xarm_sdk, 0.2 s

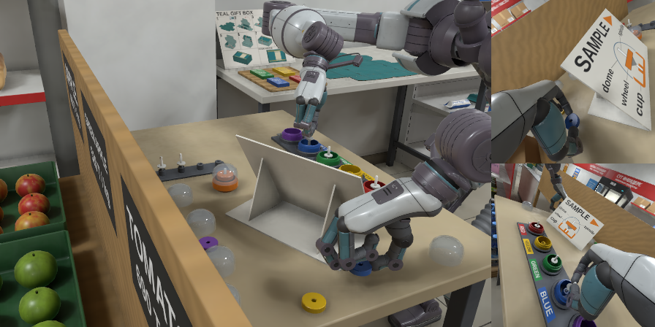R 620 -26 52, 8 7 -99, 76 64 11, 0, tips 24 46 133, 28 67 135, 9 56 79. L 814 444 30, 3 -1 -100, -94 34 -4, 15, tips 24 -33 133, 26 -82 135, 9 -55 79. Base. Camera 1214 885 477, -38 -82 -43, -91 42 1
right.set_servo_cartesian([620.4, -25.8, 52.0, 173.8, 0.1, 130.2])
right.set_gripper_position(0)
right.move_thumb(24.5, 46.2, 132.8)
right.move_index(27.9, 67.5, 135.4)
right.move_middle(8.7, 55.7, 78.9)
left.set_servo_cartesian([814.5, 444.3, 30.0, -177.9, 0.0, -109.7])
left.set_gripper_position(109)
left.move_thumb(24.4, -32.7, 133.3)
left.move_index(25.8, -81.7, 134.8)
left.move_middle(8.7, -54.9, 79.3)
base.move(0.0, 0.0, 0.0)

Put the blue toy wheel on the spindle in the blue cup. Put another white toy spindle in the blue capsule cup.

right.set_servo_cartesian([620.4, -25.8, 47.0, 173.8, 0.1, 130.1])
right.set_gripper_position(1)
right.move_thumb(25.1, 50.0, 131.3)
right.move_index(28.2, 63.7, 133.0)
right.move_middle(8.7, 55.0, 79.5)
left.set_servo_cartesian([814.4, 444.4, 30.1, -177.9, -0.1, -109.7])
left.set_gripper_position(1)
left.move_thumb(24.9, -44.8, 128.5)
left.move_index(27.8, -67.9, 129.3)
left.move_middle(8.7, -54.9, 79.2)
